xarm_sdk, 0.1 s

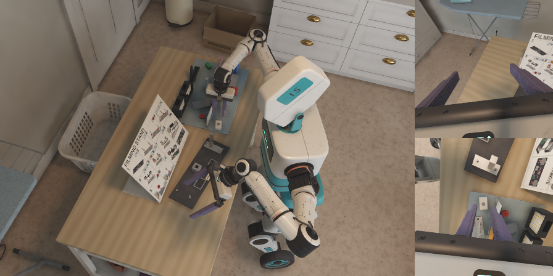R 302 -314 165, 1 1 -100, 94 -35 0, 34. L 481 256 389, 75 7 -66, 9 -100 0, 128. Base. Camera 507 923 1780, -7 -56 -83, -100 10 2
right.set_servo_cartesian([302.1, -313.7, 164.5, 179.8, -0.8, 69.5])
right.set_gripper_position(228)
left.set_servo_cartesian([481.2, 256.1, 389.2, -179.8, -48.9, 5.3])
left.set_gripper_position(850)
base.move(0.0, 0.0, 0.0)

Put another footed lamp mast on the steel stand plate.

right.set_servo_cartesian([278.5, -373.5, 163.5, 179.9, -0.1, 77.0])
left.set_servo_cartesian([481.2, 256.2, 389.2, -179.6, -48.9, 5.2])
base.move(-0.2, 0.1, 0.0)
